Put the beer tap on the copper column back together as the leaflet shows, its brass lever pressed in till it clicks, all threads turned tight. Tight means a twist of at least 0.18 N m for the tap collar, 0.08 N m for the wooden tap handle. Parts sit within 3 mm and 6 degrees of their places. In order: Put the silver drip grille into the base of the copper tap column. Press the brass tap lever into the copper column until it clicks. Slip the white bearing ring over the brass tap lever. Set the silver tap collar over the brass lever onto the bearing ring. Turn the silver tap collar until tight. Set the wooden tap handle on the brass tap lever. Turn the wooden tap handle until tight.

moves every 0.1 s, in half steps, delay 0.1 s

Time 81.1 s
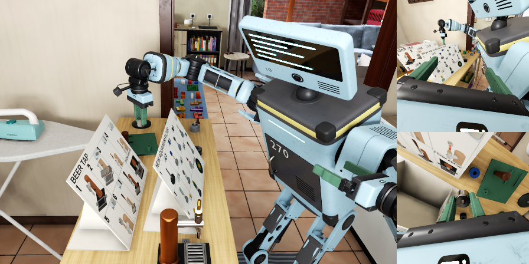C528 R446635519499600500427500568032e492597579 L581601404448506585584522549110e649663366

R541448418500474500500
R542452416500472500500
R543456414500472500500
R543458412500474500500
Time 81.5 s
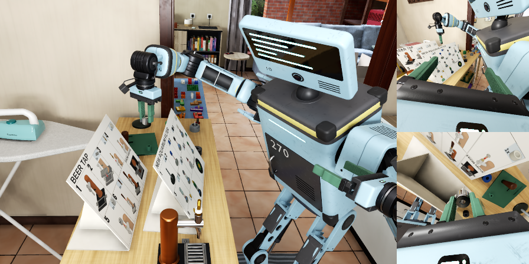C528 R456623498499600500413499550032e489589567 L581601404448506585584522549110e649663367

R546462411500474500500
R547468411501472498500e495470430
R546472409501472498500e499468427
R547478407500474500500
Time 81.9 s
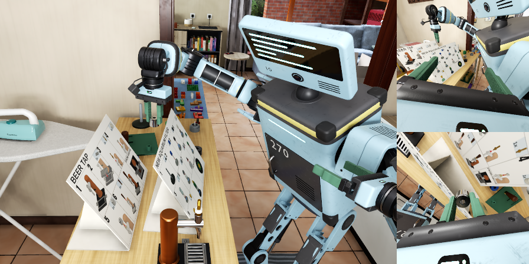C528 R466617480500600501406500533032e488583551 L581601404448506585584522549110e649663366

R549484406498472499500
R549492408498472499500
R549498406500474500500
R549504408500474500500
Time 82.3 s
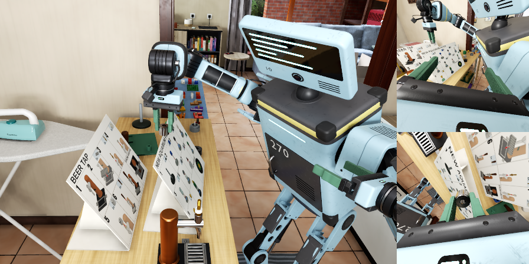C528 R476615460500600500401500513032e488580533 L581601404448506585584522549110e649663366

R549510406498472499500
R547516407498472499500e521498419
R547518407500474500500
R549518408499474502500
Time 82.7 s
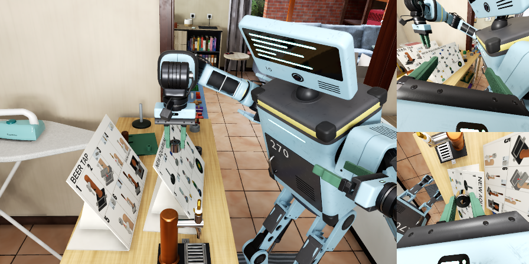C528 R489618436500600501401500489032e493580513 L581601404448506585584522549110e649663366

R549520408498472501500
R549522408498472499500
R548524410500474500500
R544528417500476500500
